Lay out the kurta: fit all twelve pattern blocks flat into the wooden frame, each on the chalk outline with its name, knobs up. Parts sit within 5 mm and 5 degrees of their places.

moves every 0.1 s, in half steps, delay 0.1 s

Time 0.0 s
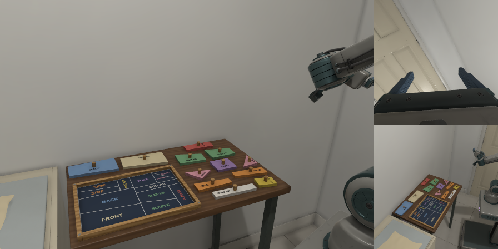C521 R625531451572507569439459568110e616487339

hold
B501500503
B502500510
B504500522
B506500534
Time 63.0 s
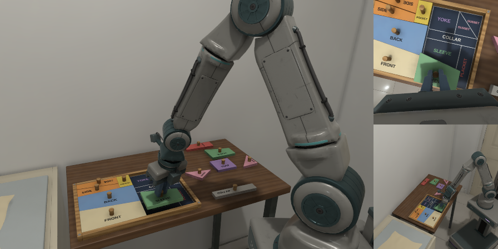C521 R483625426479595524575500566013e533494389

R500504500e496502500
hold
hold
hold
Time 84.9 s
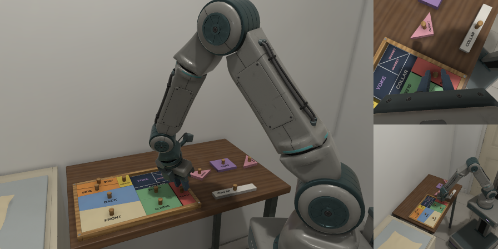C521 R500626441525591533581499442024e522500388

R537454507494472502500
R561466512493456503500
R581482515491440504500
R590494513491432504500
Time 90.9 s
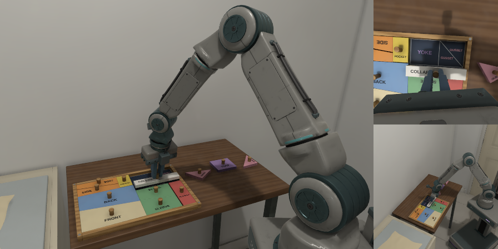C521 R477627454489598518584500554013e533504411

R500510500
R502510499
R502510499
R501510497
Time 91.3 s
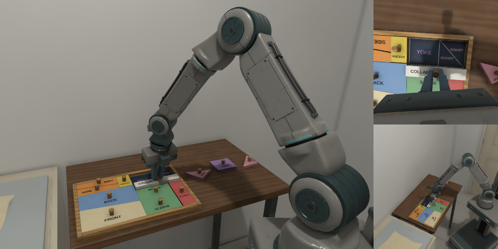C521 R477629454489598518584500554013e532505411

R501510497
R501508497
R499506498
R500504500
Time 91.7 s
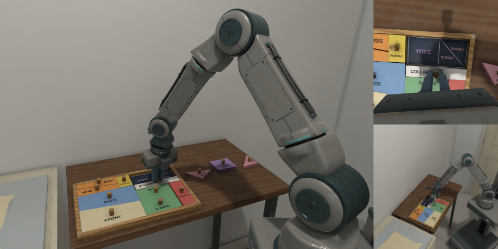C521 R477631453488598518584500554013e531506412

R500502500
hold
hold
R500500500500500500511
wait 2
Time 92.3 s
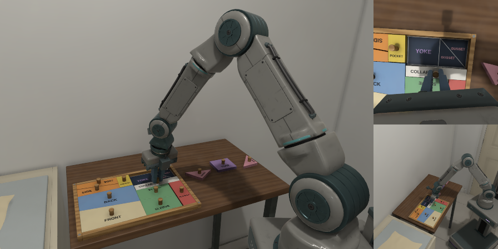C521 R477631453489598518584500554014e531506412

hold
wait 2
R500488500
R503474501
R508460503
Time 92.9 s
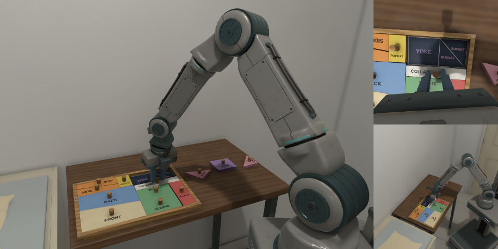C521 R477629454489598518584500554024e532505411

R519454510500500500511
R544456528503502501500
R569466543503502503500
R594482557503502503500
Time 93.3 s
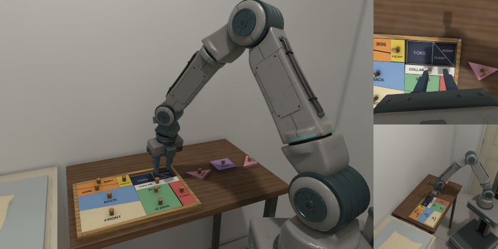C521 R485620458488597520585500553035e541500409

R607492567505504502500e570488519
R615498570505504502500e570494524
R615498570506504504500e569498522
R615500570506504504500e569502522
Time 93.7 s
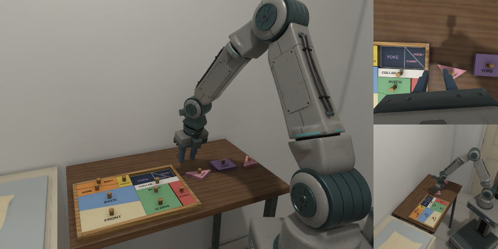C521 R508619473486596523586500551035e555498413

R613500571505504502500e572506523
R612506569505504502500
R606514565505504502500
R583524551505502502500
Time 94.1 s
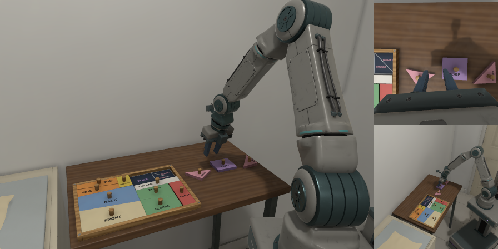C521 R528620485485595527587500549035e566500417

R558528537504502500500
R529526518
R511518506
R502510499
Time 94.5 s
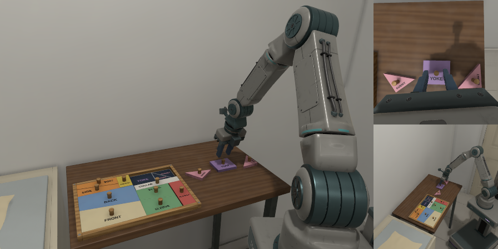C521 R538625492484594529588500548035e574504423

R500504500
hold
hold
R499510498501500502500
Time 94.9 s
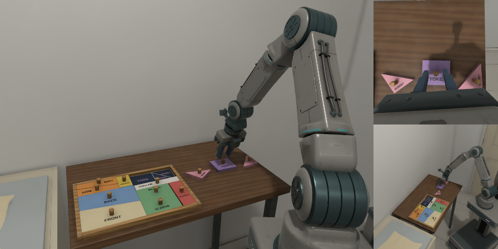C521 R538626492484594529588500548035e573504424

R499522498
R502528499
R500526500
R500518500
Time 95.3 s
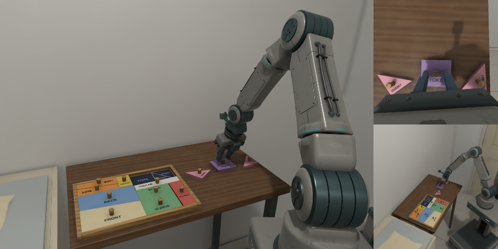C521 R538631492483594529588500548035e573506426

R500510500
hold
hold
R500500500500500500464
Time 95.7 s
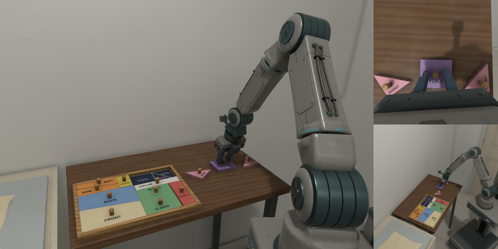C521 R538632492484594530588500548035e572507427

hold
hold
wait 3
R499486498
R499468498
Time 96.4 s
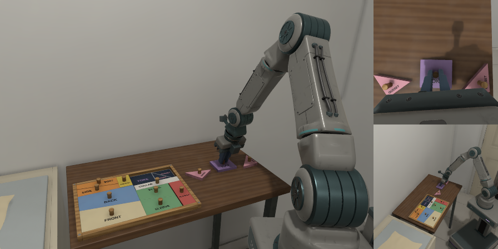C521 R538632492484594530588500548013e572507427

R492448497
R482440492
R456446483
R429458473
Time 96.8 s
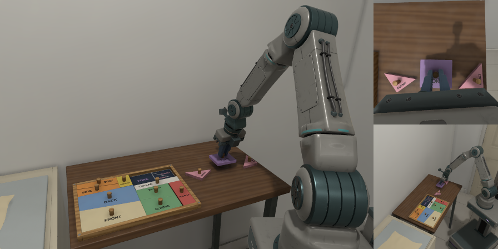C521 R537623491484594530588500548013e573503422

R403478464
R388492459500498500500e433492484
R382500455
R382500455
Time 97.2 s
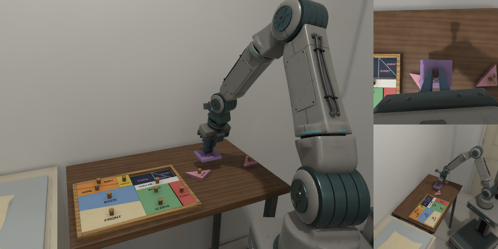C521 R519618484484594529588500548013e562499416

R384498454
R385498456500498500500
R385500456
R385500456
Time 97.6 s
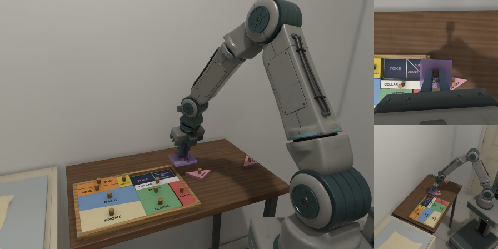C521 R495618475484594529587500549013e546500412

R385500456
R392500457501498502500e441520487
R410508465e452522493
R436516476
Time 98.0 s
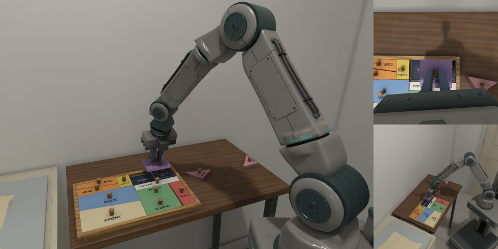C521 R469618465483594529587500550013e530504408

R464528486
R487534494
R499532498
R499524498
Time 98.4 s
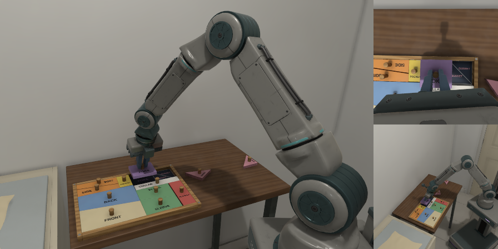C521 R463623462483594530587500550013e525507408

R500512500
hold
hold
hold
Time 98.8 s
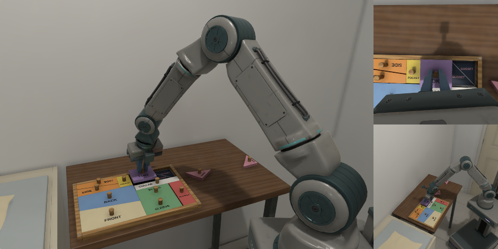C521 R463626462483594530587500550013e523509409

R500500500
R500504500
R500510500
R500512500
R500512500
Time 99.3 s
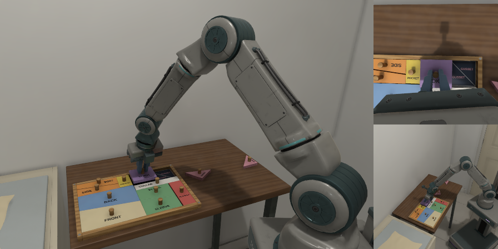C521 R463628462483594530587500550013e522510409

R499510498
R497510497
R497508499
R498506501
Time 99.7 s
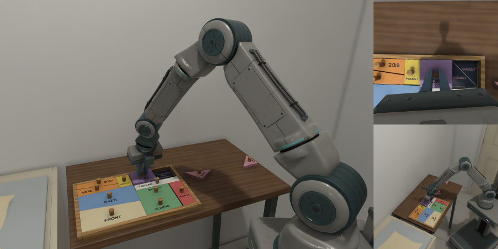C521 R462630462483594529587500550013e521511409

R498504501
R499504498
R499504498
hold
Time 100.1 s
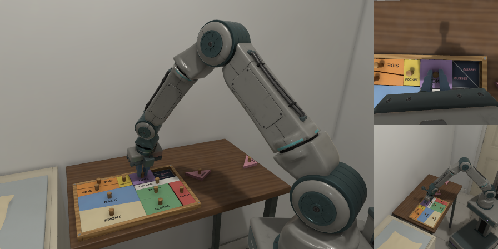C521 R462631462483594530587500550013e520511409

hold
R500500500500500500511
hold
hold
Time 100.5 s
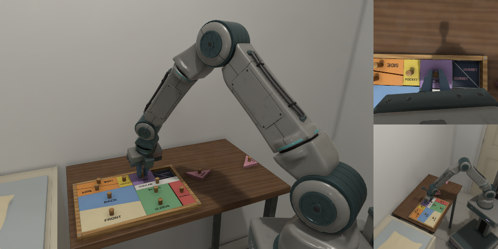C521 R462631462483594530587500550025e520511409

R500500500
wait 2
R500488500
R502474499
R509458501
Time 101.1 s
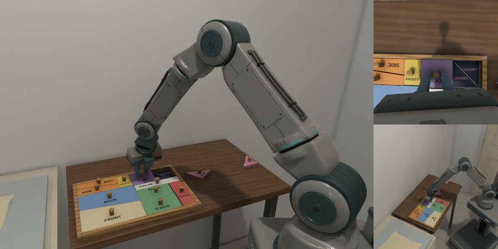C521 R462630462483594530587500550024e521511409

R519452503500496500511
R545456510499490498500
R571466516499486498500
R597482521497482499500
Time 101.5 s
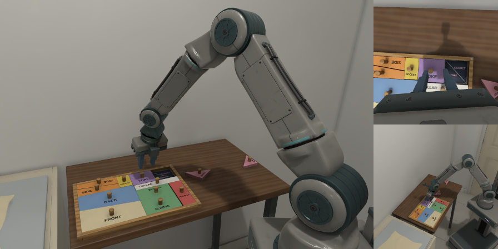C521 R471620464482594528584499555035e532504409

R610494522498480501500
R618500526497478499500
R617502524499478498500e604488529
R615506523499478498500e603496530
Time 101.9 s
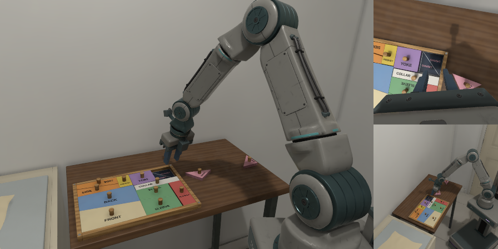C521 R494619469478595524574500567035e552500414

R610514522499480498500
R587524519499484498500
R561530512497488499500
R531528507
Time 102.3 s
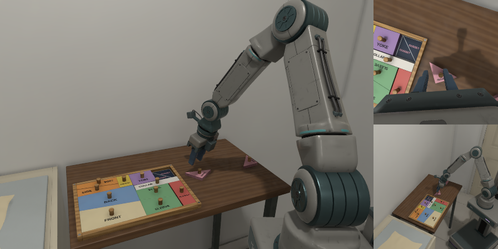C521 R512623472476595521565500576035e567501420

R512520504500498500500
R500510500
hold
hold
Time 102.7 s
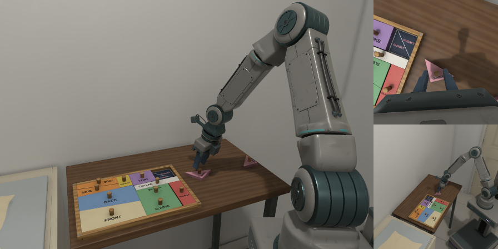C521 R514626473476595520565500576035e567502421

hold
R502512499
R502524499
R500528500
R500524500
